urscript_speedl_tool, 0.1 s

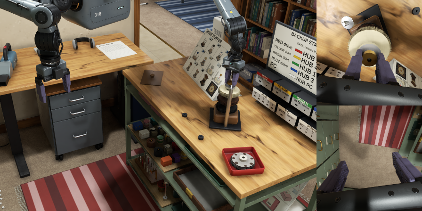R -353 705 1162, 0 100 0, 67 0 74, 94. L 383 869 1587, 0 100 0, -73 0 69, 31. Base. Camera 1099, 2 54 84, 100 -3 0

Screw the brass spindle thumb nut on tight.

speedl(in_tool([0.000, 0.000, 0.000, 0.00, 0.00, 0.00]), a=5) # right
rq_move(0) # right
speedl(in_tool([0.000, 0.000, 0.000, 0.00, 0.00, 0.58]), a=5) # left
rq_move(131) # left
set_base([0.000, 0.000, 0.00])
